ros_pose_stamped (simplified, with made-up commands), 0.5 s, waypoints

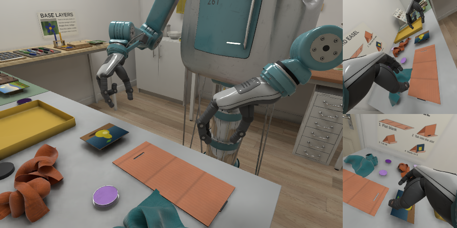R 405 -143 159, -4 43 -90, 100 7 -1, 35, tips 15 12 125, 15 80 126, 7 44 74. L 373 187 174, 5 -9 -99, -71 70 -10, 39, tips 16 -22 124, 21 -75 125, 4 -78 125. Base. Camera 715 365 420, -64 -61 -47, -70 71 2
right_pose: {position: {x: 0.4049, y: -0.1428, z: 0.1589}, orientation: {x: -0.666, y: -0.712, z: -0.149, w: 0.164}}
right_gripper: {position: 0.0348}
right_thumb: {thumb_x: 0.0153, thumb_y: 0.0118, thumb_z: 0.1245}
right_index: {index_x: 0.0152, index_y: 0.0797, index_z: 0.1256}
right_middle: {middle_x: 0.0067, middle_y: 0.0436, middle_z: 0.0739}
left_pose: {position: {x: 0.3735, y: 0.1871, z: 0.1736}, orientation: {x: -0.385, y: 0.921, z: -0.052, w: 0.008}}
left_gripper: {position: 0.0394}
left_thumb: {thumb_x: 0.0157, thumb_y: -0.0220, thumb_z: 0.1236}
left_index: {index_x: 0.0210, index_y: -0.0751, index_z: 0.1248}
left_middle: {middle_x: 0.0042, middle_y: -0.0778, middle_z: 0.1247}
base: {forward: 0.0000, left: 0.0000, turn_left: 0.000}

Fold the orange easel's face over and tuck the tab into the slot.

right_pose: {position: {x: 0.4002, y: -0.1126, z: 0.1164}, orientation: {x: -0.639, y: -0.703, z: -0.209, w: 0.232}}
right_gripper: {position: 0.0374}
right_thumb: {thumb_x: 0.0154, thumb_y: 0.0109, thumb_z: 0.1245}
right_index: {index_x: 0.0152, index_y: 0.0826, index_z: 0.1254}
right_middle: {middle_x: 0.0063, middle_y: 0.0437, middle_z: 0.0741}
left_pose: {position: {x: 0.3697, y: 0.2096, z: 0.1284}, orientation: {x: -0.219, y: 0.973, z: -0.073, w: 0.009}}
left_gripper: {position: 0.0514}
left_thumb: {thumb_x: 0.0154, thumb_y: -0.0137, thumb_z: 0.1243}
left_index: {index_x: 0.0210, index_y: -0.0805, index_z: 0.1252}
left_middle: {middle_x: 0.0042, middle_y: -0.0801, middle_z: 0.1251}
